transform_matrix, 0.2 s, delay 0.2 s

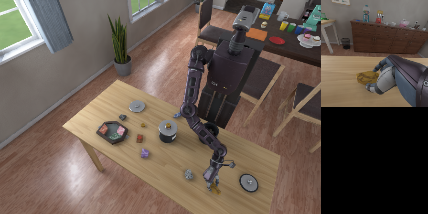R 520 199 54, 23 47 -85, 90 -44 0, 20, tips 12 17 104, 13 62 106, 5 38 53, -8 34 48, -18 35 43. Base. Camera 937 104 1049, -56 -33 -76, -53 85 2
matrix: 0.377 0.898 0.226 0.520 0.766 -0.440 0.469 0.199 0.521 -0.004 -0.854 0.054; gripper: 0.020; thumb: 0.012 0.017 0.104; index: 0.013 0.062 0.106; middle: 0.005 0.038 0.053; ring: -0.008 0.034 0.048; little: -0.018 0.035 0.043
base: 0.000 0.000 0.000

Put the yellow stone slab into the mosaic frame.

matrix: 0.376 0.899 0.225 0.520 0.766 -0.439 0.470 0.199 0.521 -0.005 -0.853 0.077; gripper: 0.005; thumb: 0.014 0.038 0.100; index: 0.015 0.042 0.100; ring: -0.009 0.035 0.047
